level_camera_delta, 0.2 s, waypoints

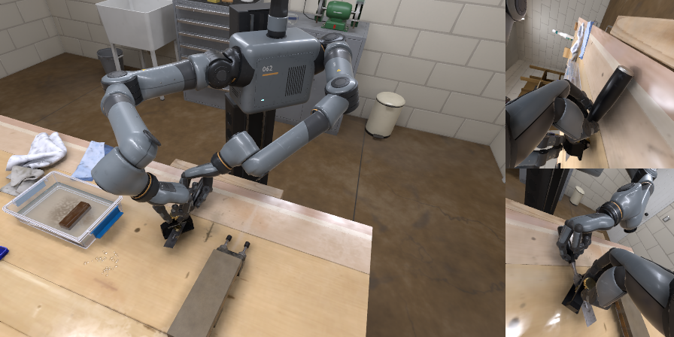R -169 593 467, -3 100 -7, 85 6 52, 10, tips 16 31 123, 25 60 125, 6 55 124, -14 43 56. L -144 639 559, -21 84 -49, 97 10 -24, 15, tips 17 -29 123, 25 -62 125, 6 -60 124, -14 -42 57. Camera 1570, 3 67 74, 100 -5 0

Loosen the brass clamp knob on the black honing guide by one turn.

R500500500499534498490t504518494i499486495m500498499r500499500 L499501500500500500485t503474490i499517494m500512495r500500500
